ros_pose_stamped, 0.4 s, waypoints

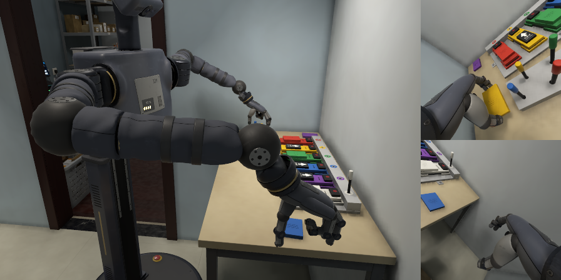R 671 -260 982, 0 -1 -100, 82 57 0, 79, tips 15 0 125, 24 93 126, 6 94 126, -10 40 66, -21 39 60. L 263 671 889, 0 0 -100, -94 -33 0, 71, tips 15 -7 125, 23 -93 126, 6 -93 125, -9 -41 57, -21 -40 52. Base. Camera 730 -745 1346, -44 83 -34, 89 46 -1
right_pose: {position: {x: 0.6707, y: -0.2605, z: 0.9825}, orientation: {x: 0.462, y: 0.887, z: -0.003, w: 0.002}}
right_gripper: {position: 0.0791}
right_thumb: {thumb_x: 0.0151, thumb_y: -0.0003, thumb_z: 0.1246}
right_index: {index_x: 0.0238, index_y: 0.0933, index_z: 0.1257}
right_middle: {middle_x: 0.0064, middle_y: 0.0942, middle_z: 0.1256}
right_ring: {ring_x: -0.0099, ring_y: 0.0400, ring_z: 0.0662}
right_little: {little_x: -0.0214, little_y: 0.0387, little_z: 0.0598}
left_pose: {position: {x: 0.2634, y: 0.6714, z: 0.8889}, orientation: {x: -0.816, y: 0.578, z: 0.002, w: 0.000}}
left_gripper: {position: 0.0713}
left_thumb: {thumb_x: 0.0153, thumb_y: -0.0065, thumb_z: 0.1246}
left_index: {index_x: 0.0231, index_y: -0.0928, index_z: 0.1255}
left_middle: {middle_x: 0.0056, middle_y: -0.0928, middle_z: 0.1251}
left_ring: {ring_x: -0.0095, ring_y: -0.0409, ring_z: 0.0572}
left_little: {little_x: -0.0213, little_y: -0.0402, little_z: 0.0521}
base: {forward: 0.0000, left: 0.0000, turn_left: 0.000}

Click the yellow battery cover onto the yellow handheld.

right_pose: {position: {x: 0.6708, y: -0.2607, z: 0.9823}, orientation: {x: 0.462, y: 0.887, z: -0.003, w: 0.002}}
right_gripper: {position: 0.0796}
right_index: {index_x: 0.0238, index_y: 0.0935, index_z: 0.1257}
right_middle: {middle_x: 0.0063, middle_y: 0.0945, middle_z: 0.1255}
right_little: {little_x: -0.0212, little_y: 0.0387, little_z: 0.0598}
left_pose: {position: {x: 0.2892, y: 0.6538, z: 0.9865}, orientation: {x: -0.816, y: 0.579, z: 0.002, w: 0.000}}
left_gripper: {position: 0.0564}
left_thumb: {thumb_x: 0.0190, thumb_y: -0.0547, thumb_z: 0.1121}
left_index: {index_x: 0.0216, index_y: -0.0667, index_z: 0.1246}
left_middle: {middle_x: 0.0058, middle_y: -0.0674, middle_z: 0.1211}
left_ring: {ring_x: -0.0101, ring_y: -0.0424, ring_z: 0.0558}
left_little: {little_x: -0.0214, little_y: -0.0415, little_z: 0.0509}
base: {forward: -0.0001, left: 0.0000, turn_left: 0.000}
